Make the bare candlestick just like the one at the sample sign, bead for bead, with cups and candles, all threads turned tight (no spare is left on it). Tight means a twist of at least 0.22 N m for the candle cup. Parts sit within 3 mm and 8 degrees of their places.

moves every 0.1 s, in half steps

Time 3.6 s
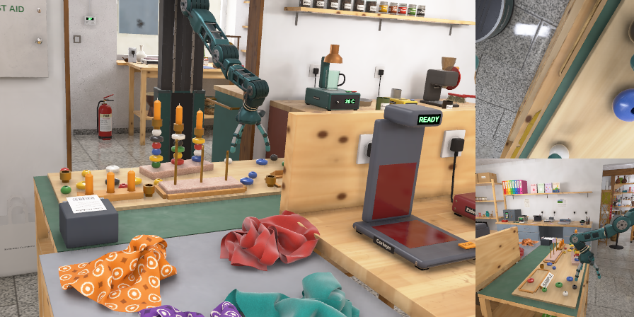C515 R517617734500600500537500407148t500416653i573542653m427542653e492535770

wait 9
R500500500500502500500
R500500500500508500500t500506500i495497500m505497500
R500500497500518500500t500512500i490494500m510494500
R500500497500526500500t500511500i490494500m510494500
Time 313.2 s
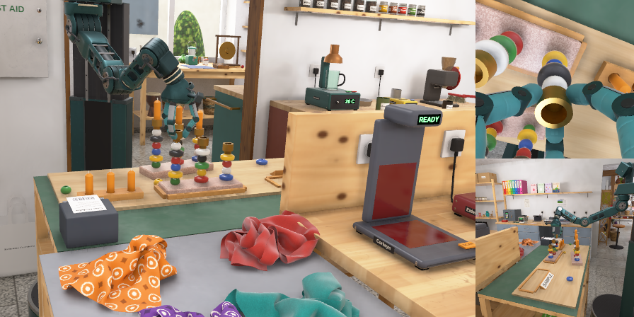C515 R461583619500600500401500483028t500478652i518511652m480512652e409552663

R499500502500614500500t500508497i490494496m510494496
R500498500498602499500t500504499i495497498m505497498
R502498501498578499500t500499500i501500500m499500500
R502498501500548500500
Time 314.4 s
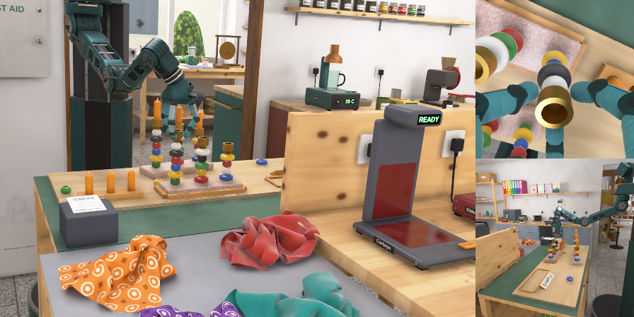C515 R461583619500600500409500459036t500474652i522513652m477513653e409552663

R500498500501422498500m504498500
R500500500501452498500t500505500i496498500m505497500
R500500500500480500500t500499500i495497500m501499500
R498500499500510500500t500504499i495497498m505497498
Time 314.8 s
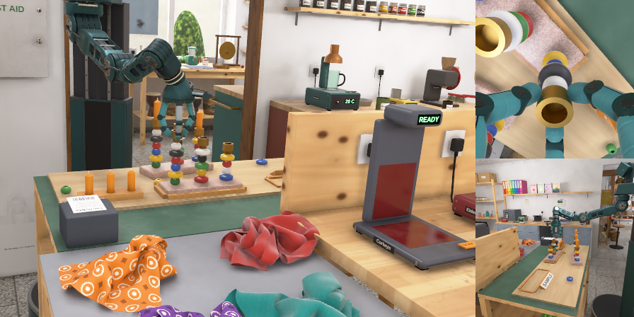C515 R461583619500600500424500435031t500476653i520511653m479512653e411542660

R498500499500536500500t500508496i490494495m510494495
R498500499500568500500t500509496m511494494
R500500500499594502500m510494495
R500498500500610500500
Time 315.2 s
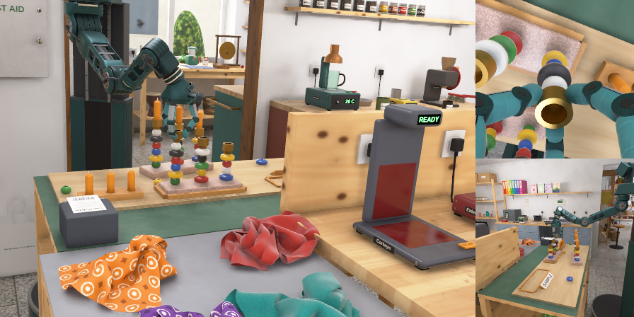C515 R461584619499600500404499473028t500478652i519511652m480512652e409552663

R500498500498614499500t500509497i490494495m511493495
R500498500498602499500t500504499i495497498m506497498
R502498501498578499500t500499500i500500501m500500501
R502498501500548500500i501500500m499500500
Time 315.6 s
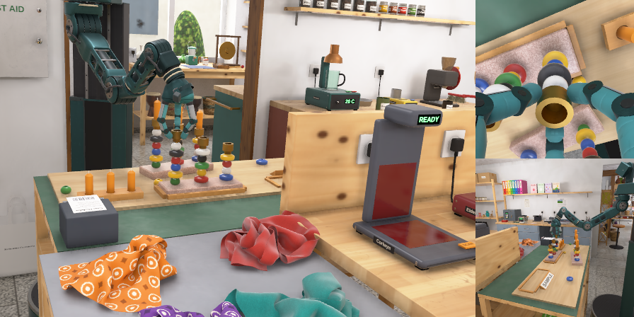C515 R461583619500600500410500543030t500477653i519511653m479512653e410561670

R502500501500520500500t500498499i501501499m499501499
R500500500500490500500t500498500i501501499m498501499
R500500500499464502500t500497500i502501499m498501499
R498500499499434502500i502501500
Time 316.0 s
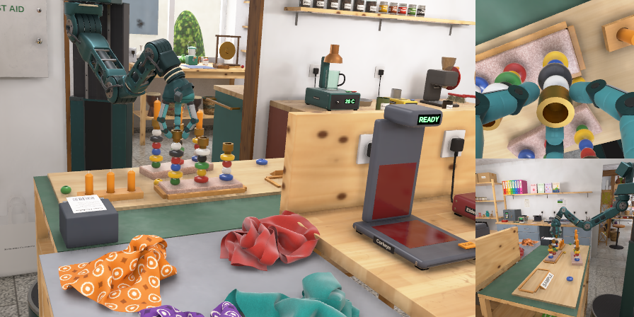C515 R461583619500600499409500541035t500475652i521512652m477513652e410561670

R497502500502406501500i502501500
R498500499502390501500t500499500i502501500
R500500497501386498500i499500500
R502500501501398498500t500504500i496498500m503498500
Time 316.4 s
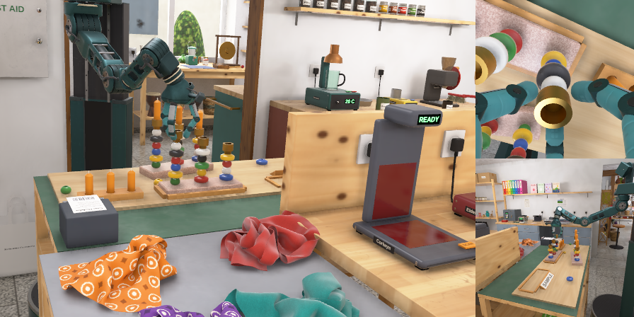C515 R461584619500600500409500460037t500473652i523513652m476514652e409552663

R502498501501422498500
R502498501501452498500t500504500i496498500
R500498500501480498500t500504500i496498500m503498500
R497500500500494500500t500501500i498499499m502499500
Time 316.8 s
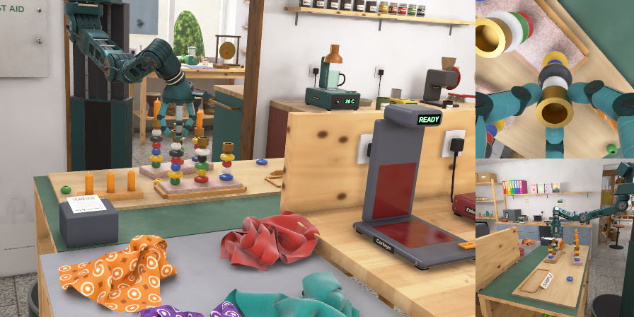C515 R462583619501600500424500435031t500477653i520512653m478513652e411542660

Rt500504498i493496497m506497498
Rt500507497i490494495m509495496
R500500500500516500500t500508497
R500500500500538500500t500507497
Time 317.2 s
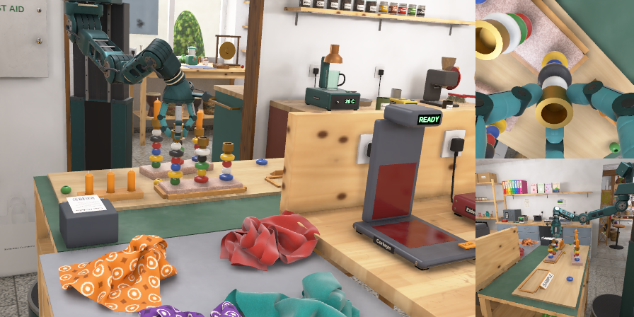C515 R461583619500600500420500440029t500478652i519511652m479512652e410543660

R498500499500568500500
R498500499500594500500t500507497m509495496
R500500500500610500500
R500500500500614500500t500508496i490494495m510494495
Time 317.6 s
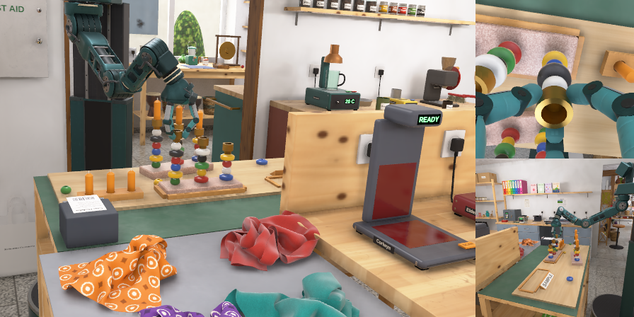C515 R461584619500600500400500504029t500478652i519511652m479512652e409556665

R500498500500600500500t500504499i495497498m505497498
R502498501498578499500t500499500i500500501m500500501
R502498501498548499500i501501500m499501500
R502500501499520502500t500498500i501501500m499501500
